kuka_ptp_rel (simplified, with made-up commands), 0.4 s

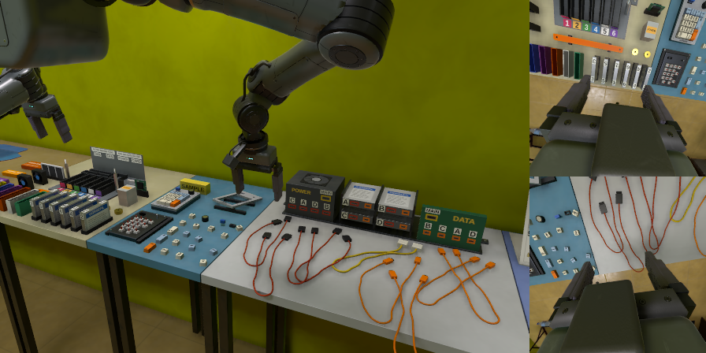R joints 43 72 -80 125 -56 -39 129, 327 -317 208, 21 0 -98, -1 -100 0, 94. L joints -23 1 11 137 38 -102 -46, 305 350 276, 26 0 -97, 0 -100 0, 94. Torso joints 661. Base. Camera -479 -681 593, 85 37 -36, 40 -92 1

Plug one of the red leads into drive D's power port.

R: PTP_REL {A1 0.34, A2 -2.32, A3 0.40, A4 0.23, A5 -1.20, A6 -1.87, A7 1.60}
